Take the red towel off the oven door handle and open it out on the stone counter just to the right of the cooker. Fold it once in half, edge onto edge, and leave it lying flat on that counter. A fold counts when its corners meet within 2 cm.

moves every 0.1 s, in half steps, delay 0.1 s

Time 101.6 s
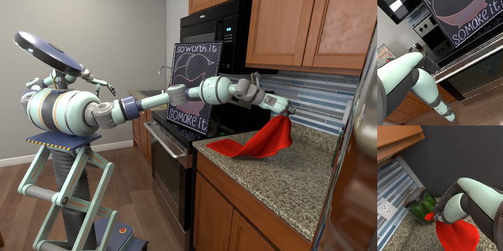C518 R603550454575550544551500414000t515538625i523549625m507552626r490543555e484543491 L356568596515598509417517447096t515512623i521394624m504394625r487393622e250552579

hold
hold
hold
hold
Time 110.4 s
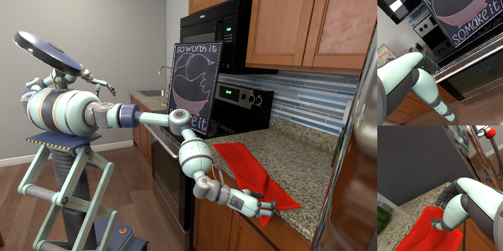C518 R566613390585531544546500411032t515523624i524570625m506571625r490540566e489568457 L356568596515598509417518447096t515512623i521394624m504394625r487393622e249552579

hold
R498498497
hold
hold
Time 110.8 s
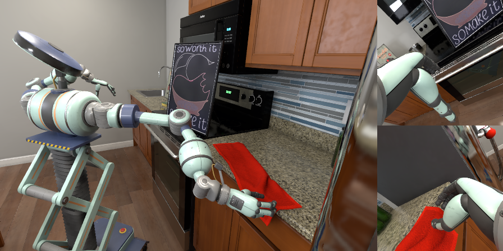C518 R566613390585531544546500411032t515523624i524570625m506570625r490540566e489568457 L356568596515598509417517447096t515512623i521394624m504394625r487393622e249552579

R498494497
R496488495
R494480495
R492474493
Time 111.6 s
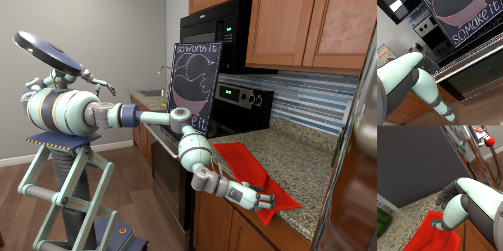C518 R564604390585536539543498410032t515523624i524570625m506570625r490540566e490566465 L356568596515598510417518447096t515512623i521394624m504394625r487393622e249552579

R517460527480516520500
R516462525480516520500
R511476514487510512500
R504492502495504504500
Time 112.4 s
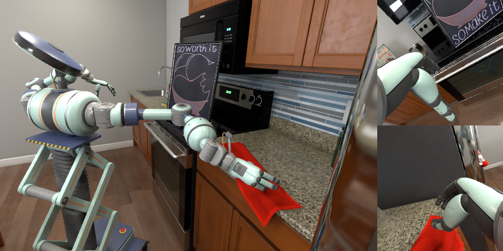C518 R568596396582553522532490406032t515523624i524570625m506570625r490540566e490565479 L356568596515598510417518448096t515512623i521394624m504394625r487393622e249552579

hold
hold
hold
R531518505496508505500
R562536514491518512500
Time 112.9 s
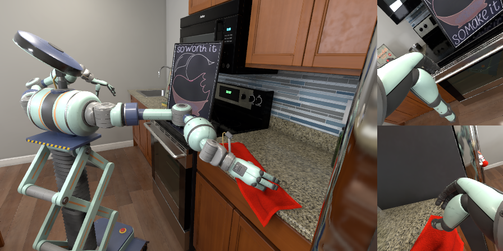C518 R568597396582553521531489406032t515523624i524570625m506570625r490540566e490565479 L356568596515598510417518447096t515512623i521394624m504394625r487393622e249552579

R569544519490520513500
R561542515491516512500
R543538511495510506500
R524536505497506502500
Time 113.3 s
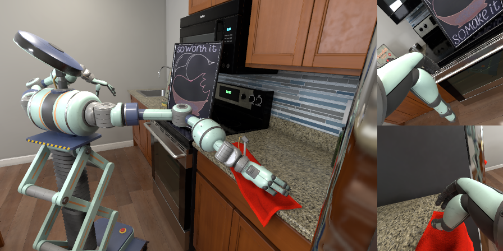C518 R583606399579561507521485403032t515523624i524570625m506570625r490540566e490566478 L356568596515598509417517447096t515512623i521394624m504394625r487393622e249552578

R514536505
R511534504
R506520501
R502506499
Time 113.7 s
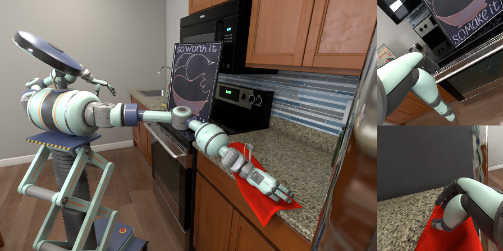C518 R586614400578562505519484403032t515523624i524570625m506570625r490540566e490569477 L356568596515598509417518447096t515512623i521394624m504394625r487393622e249552578

hold
hold
hold
hold
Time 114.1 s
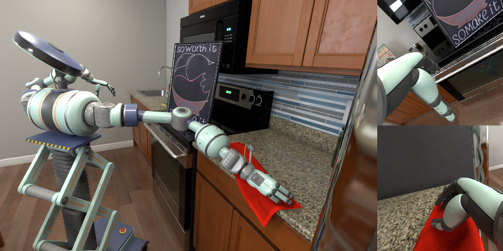C518 R586614400578562505519484403032t515523624i524570625m506570625r490540566e490569477 L356568596515598509417518447096t515512623i521394624m504394625r487393622e249552578

hold
R499502498
hold
hold
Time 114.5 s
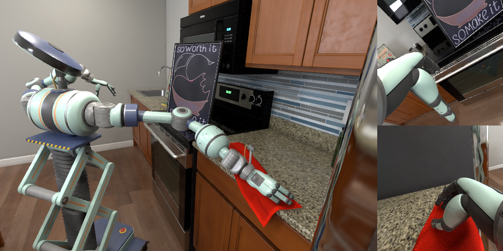C518 R586614400578562505519484403032t515524624i524570625m506570625r490540566e490570477 L356568596515598509417518447096t515512623i521394624m504394625r487393622e249552579

R502502499
R512502506500496500500
R522502516502492499500t499500500m500499501
R528502521502492499500
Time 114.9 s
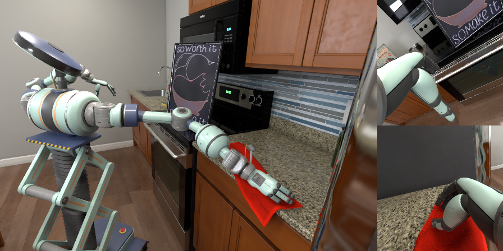C518 R588614402578561508522484404032t516524624i524570625m506570625r490540566e490570476 L356568596515598509417518447096t515512623i521394624m504394625r487393622e249552579

R530502520500492500500
R530502520500492500500
R528502521502492499500
R528502521502492499500
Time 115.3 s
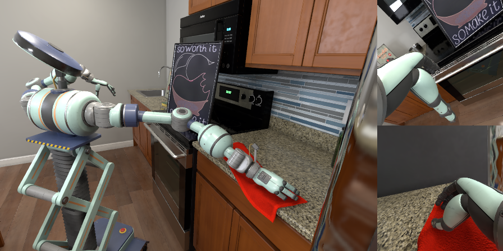C518 R595615407578561513527485405031t515524624i524570625m506570626r490540566e490569473 L356568596515598509417518447096t515512623i521394624m504394625r487393622e249552578

R530502520500492500500t499499500
R530502520500490500500m500500499
R529502519502490499500
R528502521502492499500t498498500
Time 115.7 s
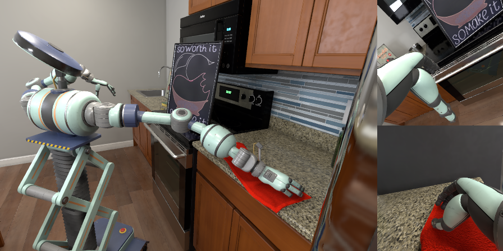C518 R601615412577561518534485407031t515524624i524570625m507570625r490540566e490569467 L356568596515598509417518447096t515512623i521394624m504394625r487393622e249552578

R526500518500494500500
R516500511500496500500t498498501
R504502502
hold
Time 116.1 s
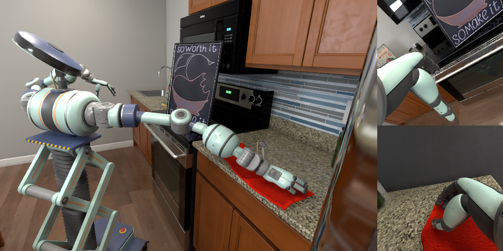C518 R605615415577561521537485408031t515524625i524570625m507570625r490540566e490569463 L356568596515598509417518447096t515512623i521394624m504394625r487393622e249552578

Rm499500501
R499496498
R494476502498498501500t499498500
R489456508497494500500
R484452522493490500500t501500500m501500500
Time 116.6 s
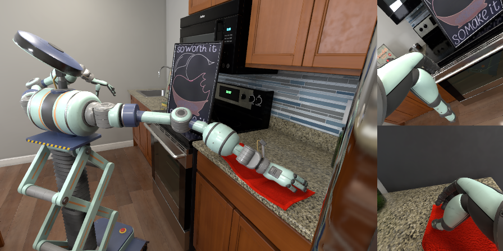C518 R604610417576561522539484409033t514522625i524570625m506570626r490540566e490566468 L356568596515598510417517447096t515512623i521394624m504394625r487393622e249552579

R482460536487484500500
R480468550483478498500t501501500
R480476557482474499500
R480480564480472497500t500501499
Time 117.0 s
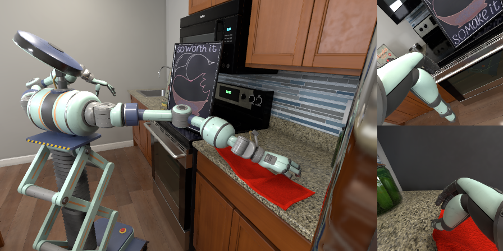C518 R600602428572564526553474419032t515523625i524570625m507570626r490540566e489568482 L356568596515598510417517447096t515512623i521394624m504394625r487393622e249552579

R478482568479472498500
R477484569477470499500
R478484568479470498500
R480486570479470498500
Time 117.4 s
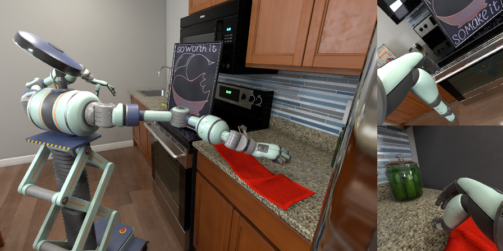C518 R595599444566568530568461438032t515524624i524570625m507570626r490540566e487573495 L356568596515598510417517447096t515512623i521394624m504394625r487393622e249552579

R480488570479470498500e484514549
R481490571480470500500
R480492574480470500500
R483500578479470498500
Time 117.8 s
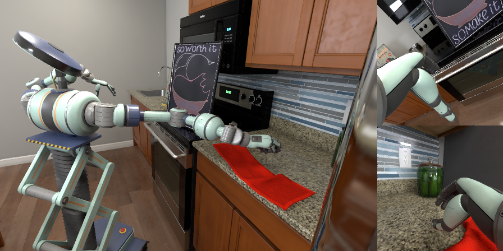C518 R590597461559574533580452463032t515524624i524570625m507570626r490540566e483576503 L356568596515598510417518447096t515512623i521394624m504394625r487393622e249552579

R486506578479470498500
R485508581480470500500
R485508581480470500500e477520537
R484510582477470499500e479516535
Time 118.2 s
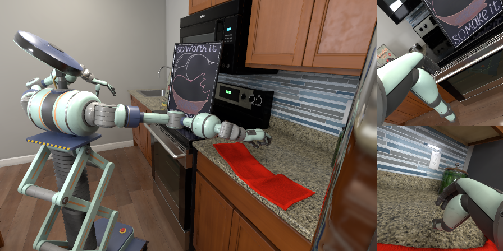C518 R587599479552579533585448491032t515524624i524570625m507570626r490540566e479581510 L356568596515598510417517447096t515512623i521394624m504394625r487393622e249552579

R485510581479470498500e476516535
R486510582479470498500
R485510584479470498500
R484510582480470500500
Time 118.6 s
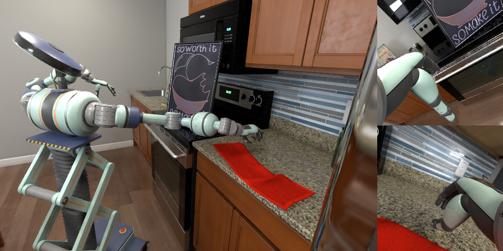C518 R584602498545584530583448520032t515524624i524570625m507570626r490540566e475585516 L356568596515598509417517447096t515512623i521394624m504394625r487393622e249552579

R484510582478470501500
R484510582477470499500e484510519
R486510578482470499500e486502518
R491506544489482498500e491502512
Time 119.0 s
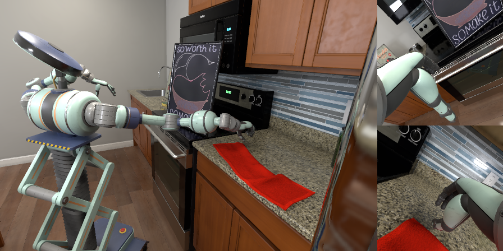C518 R580605517538589526576454546032t515524624i524570625m507570626r490540566e473587519 L356568596515598510417518447096t515512623i521394624m504394625r487393622e249552578

R497500512e495504506
hold
R499498496
hold
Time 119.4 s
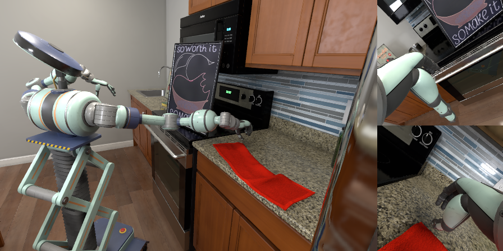C518 R580605519538589525574454549032t515524624i524570625m507570626r490540566e472587520 L356568596515598509417518447096t515512623i521394624m504394625r487393622e249552578

hold
hold
R498498497
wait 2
R499498498
hold
R501508504
R502522516
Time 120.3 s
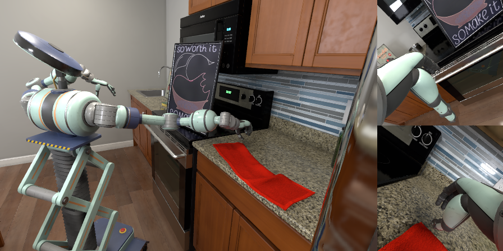C518 R580606519538589525575454549032t515524624i524570625m507570626r490540566e472587520 L356568596515598509417518447096t515512623i521394624m504394625r487393622e249552579

R501530519
R502528509
R500518500
R499508498
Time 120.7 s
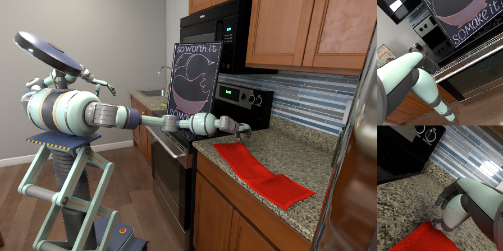C518 R580612522538589525575454549032t515524624i524570625m507570626r490540566e471590520 L356568596515598509417517447096t515512623i521394624m504394625r487393622e249552579

hold
hold
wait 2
R498500497
R498502497501502502500
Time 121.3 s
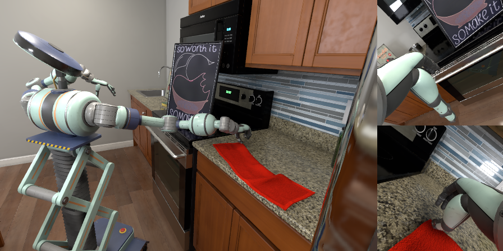C518 R580612522538589525575454549032t515524624i524570625m507570626r490540566e471590520 L356568596515598509417517447096t515512623i521394624m504394625r487393622e249552579

hold
R500502497500500500500
hold
R497502502
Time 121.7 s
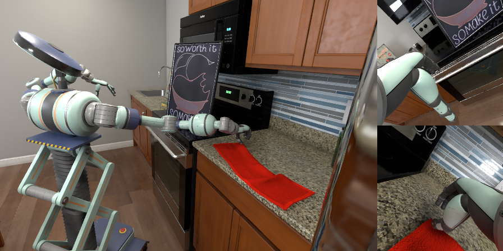C518 R581613522538589525575455548031t515524624i524570625m507570626r490540566e471591520 L356568596515598509417518447096t515512623i521394624m504394625r487393622e249552579

R492502513
R488502524
R485502531t501499501
R484502532
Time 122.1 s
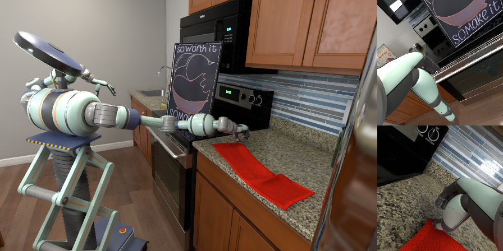C518 R578613527538589525575455548030t514525624i524570625m507570626r490540566e468591523 L356568596515598510417518447096t515512623i521394624m504394625r487393622e249552579

R481500531
R477500529
R473502525t501497501
R478502517
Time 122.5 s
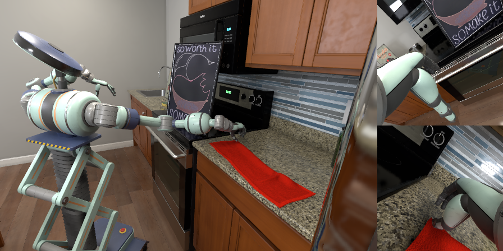C518 R574613534538589525575455548030t514526624i524570625m507570626r490540566e463593528 L356568596515598510417518447096t515512623i521394624m504394625r487393622e249552579

hold
R497502500t502496500
hold
Rt502495500
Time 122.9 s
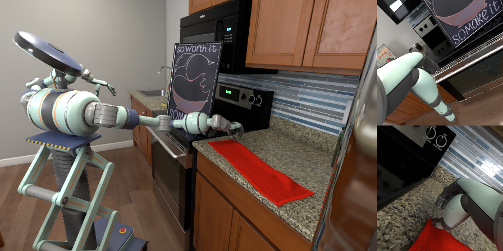C518 R572613535538589525575455548030t515525624i524570625m507570626r490540566e462593529 L356568596515598510417518447096t515512623i521394624m504394625r487393622e249552578

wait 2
R496502501
R490502507
R483502508t501496501
R478502504
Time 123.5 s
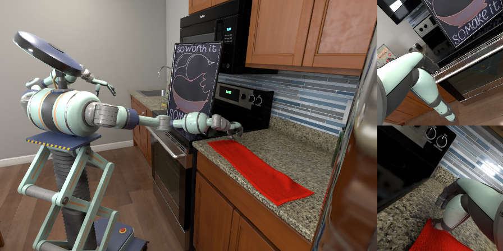C518 R571613536538589525575455548031t515524624i524570625m507570626r490540566e460594531 L356568596515598510417518447096t515512623i521394624m504394625r487393622e249552579

R473502497t500495501
R470502490
R476504488
R488504491
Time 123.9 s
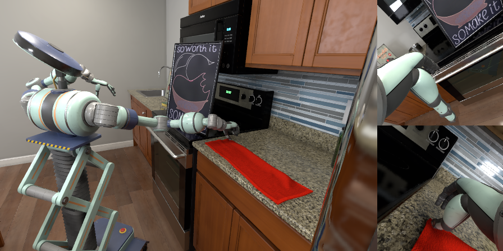C518 R565613535538589525575454548031t515524624i524570625m507570626r490540566e456595534 L356568596515598509417518447096t515512623i521394624m504394625r487393622e249552579

hold
hold
R500502497500498500500
R500502500500488497500
R499502506502476493500
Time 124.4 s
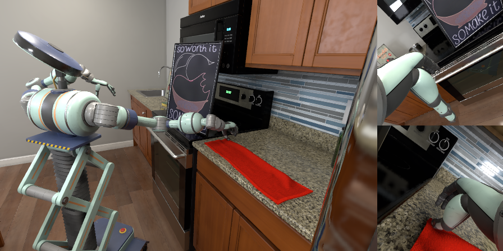C518 R564613535538589526574454550032t515524624i524570625m507570626r490540566e457596533 L356568596515598509417518447096t515512623i521394624m504394625r487393622e249552579

R498502514502472496500
R497504520502472499500
R496504525502476499500
R495502526501480502500
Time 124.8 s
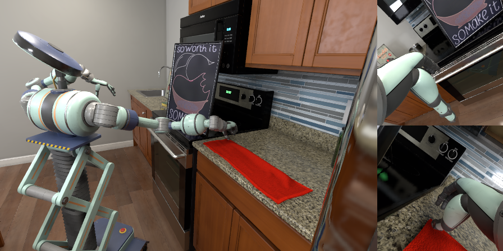C518 R564613539534588534562452563033t514523625i524570625m507570626r490540566e461596529 L356568596515598510417518447096t515512623i521394624m504394625r487393622e249552579

R492502526501486502500t501497500
R493502520500492500500
R496502511
R497502502t502498501
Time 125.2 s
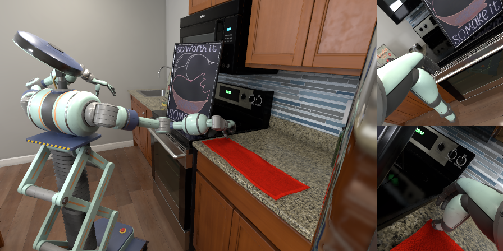C518 R562613545531588536556453568033t514522624i524570625m507570626r490540566e461596529 L356568596515598509417518447096t515512623i521394624m504394625r487393622e249552579

hold
Rt502499501
R499496498t502497500i500502500m500502500
R498482494t502492500i500505500m500505500
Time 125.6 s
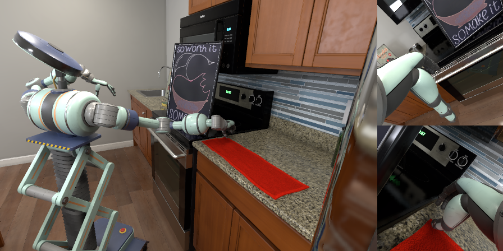C518 R562613545531588536556453568033t515522625i524571625m507570626r490540566e461596529 L356568596515598510417518447096t515512623i521394624m504394625r487393622e249552579

R495468486502502499500t501488500i500508500m500509500
R486458471t500489500i500510500m500510500
R472458459502504499500t499491500i500511500m500511500
R456466448503506500500t499492500i500511500m500511500e479502518
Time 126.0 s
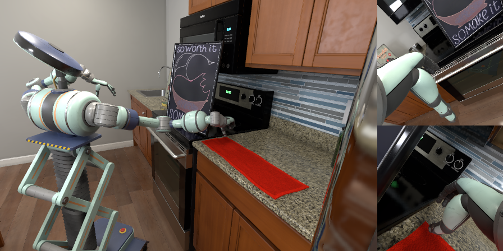C518 R559605540532587536557452566058t516510625i524582626m507582626r490540566e461594530 L356568596515598509417517447096t515512623i521394624m504394625r487393622e249552578

R442476446503508500500t499491500i500511500m500511500e469506525
R429488448502508499500t499491500i500509500m500510500e459516528
R418498454500508500500e450524530
R415502456501510502500e446526528
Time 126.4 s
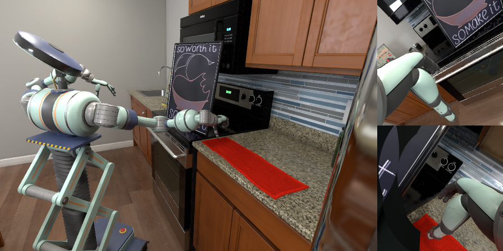C518 R544602529535587535561450562080t515499625i524594626m507594626r490540566e453597535 L356568596515598509417517447096t515512623i521394624m504394625r487393622e250552579

R415506456501510502500e446526525
R417510459500508500500e447524522
R424516464500506500500e447524519
R434524472500506500500
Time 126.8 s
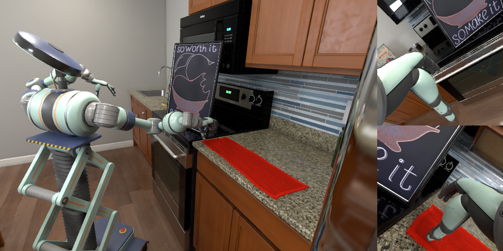C518 R526604521538586533565449557082t515498625i524594626m507595626r490540566e444602539 L356568596515598510417517447096t515512623i521394624m504394625r487393622e250552579

R446534478501506502500
R462542486501504502500
R474546492
R486548495500502500500
